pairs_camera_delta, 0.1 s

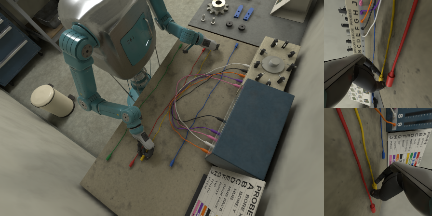R -90 236 798, -24 86 46, 85 41 -34, 11, tips 14 29 124, 15 65 125, 7 44 74. L 313 -380 991, 50 -29 82, -82 -45 35, 10, tips 13 -29 124, 15 -65 126, 6 -44 74. Base. Camera 821, -13 -37 -92

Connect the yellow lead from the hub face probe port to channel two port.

R: position x=+0 y=+1 z=+2 rotation rx=+0.1 ry=-0.1 rz=+0.0 grip=+1 thumb thumb_x=+1 thumb_y=+0 thumb_z=+1 index index_x=+0 index_y=-2 index_z=+0 middle middle_x=+0 middle_y=+0 middle_z=+0 | L: position x=+1 y=+0 z=+2 rotation rx=+0.0 ry=-0.1 rz=+0.1 grip=-1 thumb thumb_x=+3 thumb_y=-1 thumb_z=+0 index index_x=+0 index_y=+2 index_z=+0 middle middle_x=+0 middle_y=+0 middle_z=+0 | base forward=+0 left=+0 turn_left=+0.0
